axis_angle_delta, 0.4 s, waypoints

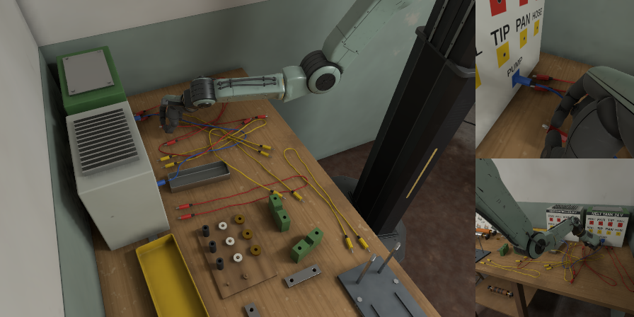R 766 -85 26, 41 9 -91, 22 -97 0, 0, tips 23 41 129, 26 66 131, 8 55 75, -14 52 67. Base. Camera 647 813 827, -10 -66 -74, -99 15 -1

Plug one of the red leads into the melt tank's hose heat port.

position: 0.0 -0.1 -2.6; rotation: 0.18 -0.95 0.25 0.5; thumb: 0.0 0.6 -0.3; index: 0.1 -0.6 -0.3; middle: 0.0 0.0 0.0; ring: 0.0 0.0 0.0
base: 0.0 0.0 0.0
